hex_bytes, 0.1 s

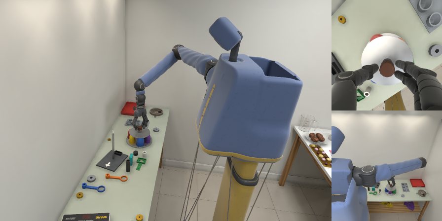R -129 1062 1747, 0 100 0, 75 0 66, 42, tips 0 -33 177, 15 32 178, -15 32 178. Base. Camera 1979, 4 46 89, 100 -8 0

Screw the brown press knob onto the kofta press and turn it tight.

7FD7FC7FB8027FE7ABB88800800800800800800800800800800800800
